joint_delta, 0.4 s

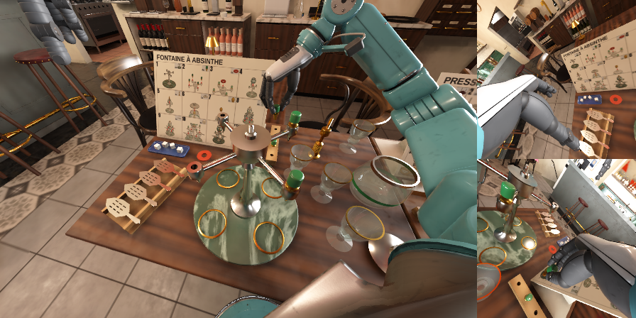R joints 92 61 -45 93 109 -94 -33, 529 -308 195, -5 1 -100, 35 94 -1, 9, tips 15 33 124, 24 57 126, 6 56 125. L joints 130 12 -59 84 71 -115 64, 549 48 372, 0 0 -100, -100 0 0, 96, tips 15 12 123, 21 -106 124, 4 -106 125. Torso joints 135. Base. Camera 220 -36 423, 60 -30 -74, -45 -89 0

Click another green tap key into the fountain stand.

R577385501518523453576491t501513496i498492497m500495498 B500500500
